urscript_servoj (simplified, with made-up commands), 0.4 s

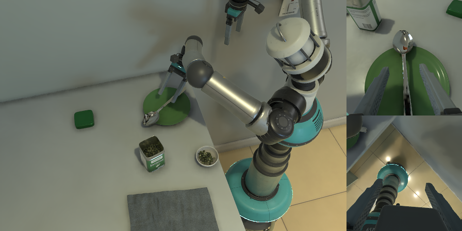R joints 145 34 -112 99 -45 96 -122, 333 -107 256, 0 0 -100, 0 -100 0, 80. L joints 115 10 -126 84 95 -104 -32, 452 171 81, 6 72 -69, 100 -7 1, 56. Torso joints 191. Camera -71 867 1160, 34 -47 -81, -82 -57 -1
right: servoj([2.5302, 0.5969, -1.9568, 1.7260, -0.7872, 1.6740, -2.1285])
right: rq_move(0)
left: servoj([2.0077, 0.1758, -2.1999, 1.4729, 1.6590, -1.8090, -0.5558])
left: rq_move(75)
set_torso([0.191])

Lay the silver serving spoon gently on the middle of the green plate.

right: servoj([2.5300, 0.5958, -1.9566, 1.7231, -0.7868, 1.6755, -2.1298])
left: servoj([2.1122, 0.1563, -2.1575, 1.4220, 1.7244, -1.8976, -0.6409])
left: rq_move(0)
